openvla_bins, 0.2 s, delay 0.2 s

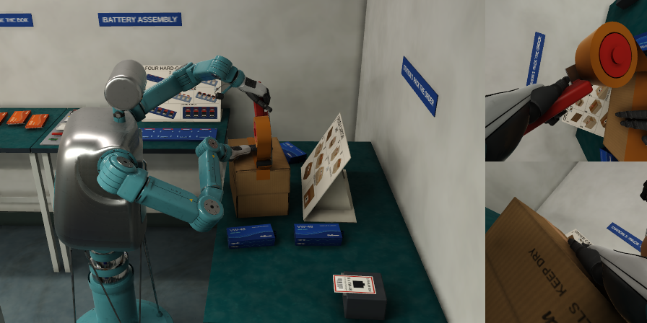R 27 23 2027, 40 70 60, 77 -60 19, 29, tips 55 104 74, 27 144 96, 4 153 102. L 72 -204 1953, 27 54 79, -94 -1 34, 0, tips 65 -96 78, 21 -42 76, 5 -43 70. Base. Camera 1066, -1 -90 -45

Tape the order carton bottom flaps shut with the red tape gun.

128 128 128 128 128 128 38 127 128 128 128 128 128 128 128 128 126 130 142 116 129 127 0 128 128 128 128 128 128 128 128 128 128 128 128
